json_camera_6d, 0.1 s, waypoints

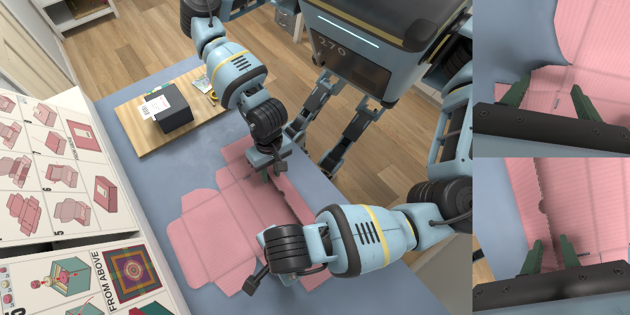R 97 50 704, 14 66 74, -87 44 -22, 30. L 94 245 604, 5 44 90, -50 -77 40, 72. Camera 687, -6 -47 -88
{"right": {"position": [0.097, 0.050, 0.704], "rotation": [0.469, 0.610, -0.639, -0.871, 0.438, -0.222], "gripper": 0.030}, "left": {"position": [0.094, 0.245, 0.604], "rotation": [-0.867, 0.463, -0.181, -0.496, -0.771, 0.400], "gripper": 0.072}}

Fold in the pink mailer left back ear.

{"right": {"position": [0.098, 0.055, 0.714], "rotation": [0.470, 0.613, -0.634, -0.872, 0.436, -0.225], "gripper": 0.030}, "left": {"position": [0.087, 0.232, 0.599], "rotation": [-0.869, 0.461, -0.178, -0.493, -0.779, 0.387], "gripper": 0.070}}
